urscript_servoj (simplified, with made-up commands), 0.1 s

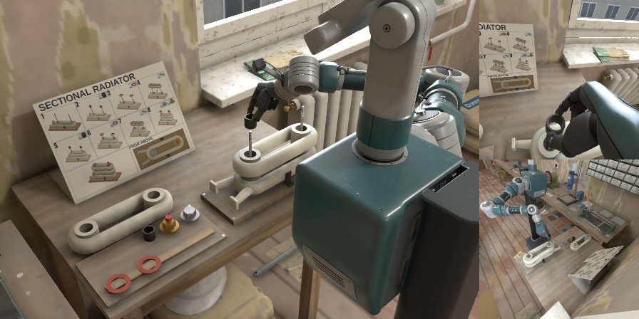R joints 64 65 -64 118 45 -69 98, 573 -209 242, 26 39 -88, 84 -55 0, 16, tips 15 25 124, 16 68 125, 6 45 63, -10 42 56, -22 42 51. Torso joints 733. Base. Camera -291 550 941, 62 -52 -59, -65 -76 -1
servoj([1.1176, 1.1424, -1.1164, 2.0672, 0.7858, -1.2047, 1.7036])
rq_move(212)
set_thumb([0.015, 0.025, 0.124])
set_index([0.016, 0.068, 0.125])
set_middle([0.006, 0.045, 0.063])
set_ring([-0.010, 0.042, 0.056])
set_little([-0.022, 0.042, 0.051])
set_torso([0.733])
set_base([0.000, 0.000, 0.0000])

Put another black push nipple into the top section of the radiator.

servoj([1.1108, 1.1427, -1.1187, 2.0673, 0.7777, -1.1997, 1.7078])
rq_move(253)
set_thumb([0.016, 0.039, 0.121])
set_index([0.017, 0.054, 0.122])
set_middle([0.006, 0.045, 0.062])
set_ring([-0.010, 0.041, 0.057])
set_base([0.000, 0.000, -0.0002])
